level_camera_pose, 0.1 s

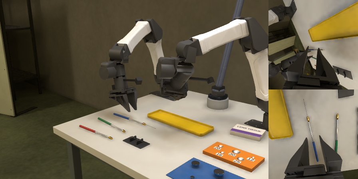R -24 436 1203, 14 97 -22, -71 -6 -70, 36. L 160 358 1124, -27 67 69, -6 70 -71, 28. Camera 498, -1 28 96, 100 4 0
R494609551514597478429494430036 L540590531473567569494570429028

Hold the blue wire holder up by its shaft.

R494609551514597478429494430033
